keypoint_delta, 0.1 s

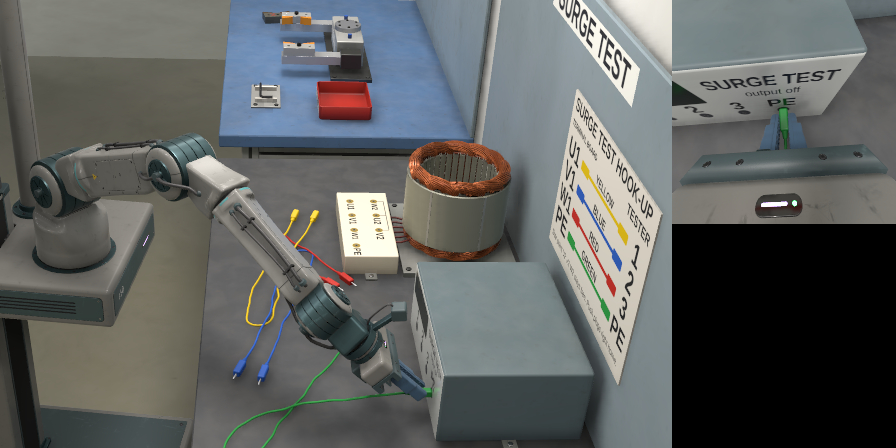R 181 1061 1243, 71 70 4, 6 0 -100, 12. Base. Camera 1115, 2 52 86, 100 -5 0

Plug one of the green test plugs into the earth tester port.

R509502503503498488501498511
